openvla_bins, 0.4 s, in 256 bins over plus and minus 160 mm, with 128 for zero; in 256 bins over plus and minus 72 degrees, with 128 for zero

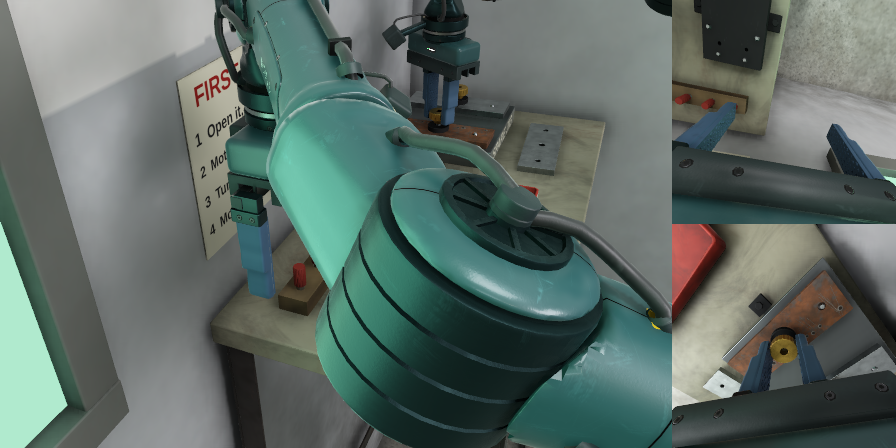R 164 -177 1021, 3 85 53, -58 -42 70, 29. L -36 18 570, 3 85 53, -41 50 -76, 110. Base. Camera 1317, -3 -85 -53

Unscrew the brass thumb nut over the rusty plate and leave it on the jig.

128 128 128 126 59 84 0 128 128 128 128 128 128 255 128 128 128
